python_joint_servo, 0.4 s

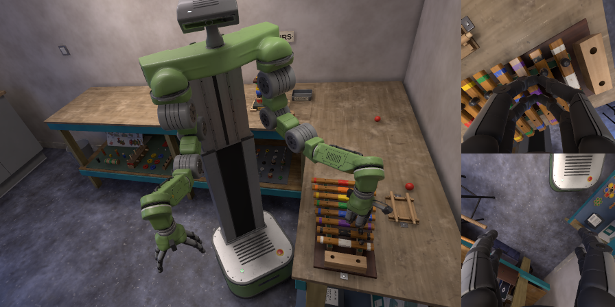R joints 28 -36 92 62 105 165 -13, 387 -361 145, 0 0 -100, 0 100 0, 126, tips 18 -74 147, 18 74 147, -18 74 147, -18 -74 147. L joints 6 -7 78 37 128 137 -126, 530 244 98, 0 0 -100, 37 -93 0, 0, tips 19 6 145, 18 -6 146, -18 -6 147, -18 6 147. Torso joints 738. Base. Camera 963 -277 955, -75 21 -62, 38 91 -15
right.servo_j([0.491, -0.629, 1.605, 1.090, 1.827, 2.881, -0.235])
right.gripper.move(0.126)
right.move_thumb(0.018, -0.074, 0.147)
right.move_index(0.018, 0.074, 0.147)
right.move_middle(-0.018, 0.074, 0.147)
right.move_ring(-0.018, -0.074, 0.147)
left.servo_j([0.103, -0.129, 1.356, 0.645, 2.238, 2.390, -2.197])
left.gripper.move(0.000)
left.move_thumb(0.019, 0.006, 0.145)
left.move_index(0.018, -0.006, 0.146)
left.move_middle(-0.018, -0.006, 0.147)
left.move_ring(-0.018, 0.006, 0.147)
torso.move(0.738)
base.move(0.000, 0.000, 0.000)

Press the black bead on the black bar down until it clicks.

right.servo_j([0.490, -0.623, 1.601, 1.086, 1.827, 2.880, -0.233])
left.servo_j([0.084, -0.080, 1.261, 0.655, 2.286, 2.324, -2.131])
left.move_thumb(0.019, -0.002, 0.142)
left.move_index(0.018, 0.007, 0.140)
left.move_middle(-0.018, 0.011, 0.139)
left.move_ring(-0.018, -0.010, 0.139)
